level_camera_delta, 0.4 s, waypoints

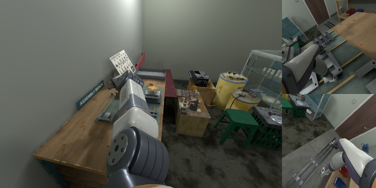R 570 282 -19, 0 100 0, 99 0 12, 96, tips 15 -12 123, 21 106 124, 4 106 125, -13 107 122, -28 104 102. L -95 529 647, -7 97 -25, -93 3 37, 96, tips 16 9 123, 23 -126 113, 3 -110 126, -13 -107 122, -38 -124 85. Base. Head 83 31. Camera 557, 0 52 85, 100 0 0

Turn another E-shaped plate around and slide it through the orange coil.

R500500500 L504480506500486500500t499494501i500500500m500504501r501505501l500500500 B500500500
